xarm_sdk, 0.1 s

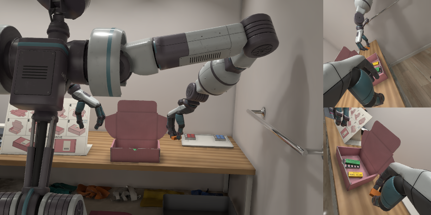R 489 -437 925, 0 -1 -100, 78 62 -1, 17, tips 21 39 153, 30 75 154, 5 76 154. L 431 -30 974, 0 1 -100, -11 99 1, 47, tips 21 -24 153, 30 -92 154, 6 -92 154. Base. Camera -1030 -377 1329, 98 1 -17, 1 -100 3
right.set_servo_cartesian([488.7, -437.4, 924.8, -179.6, 0.1, 128.3])
right.set_gripper_position(119)
right.move_thumb(20.5, 38.7, 152.9)
right.move_index(29.8, 75.5, 154.1)
right.move_middle(5.3, 76.0, 154.3)
left.set_servo_cartesian([431.4, -30.3, 974.5, 179.5, 0.2, -173.8])
left.set_gripper_position(338)
left.move_thumb(21.3, -24.0, 153.1)
left.move_index(29.7, -91.7, 154.4)
left.move_middle(6.1, -91.7, 154.4)
base.move(0.0, 0.0, 0.0)

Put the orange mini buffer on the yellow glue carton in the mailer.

right.set_servo_cartesian([487.2, -403.8, 923.5, -179.6, 0.1, 138.1])
right.set_gripper_position(13)
right.move_thumb(21.7, 48.5, 150.4)
right.move_index(29.5, 68.7, 152.3)
right.move_middle(5.8, 72.7, 152.8)
left.set_servo_cartesian([431.3, -30.3, 974.6, 179.5, 0.2, -173.8])
left.set_gripper_position(336)
left.move_thumb(21.5, -24.2, 153.1)
left.move_index(29.6, -91.9, 154.4)
left.move_middle(6.1, -91.6, 154.5)
base.move(-0.1, 0.0, 0.0)
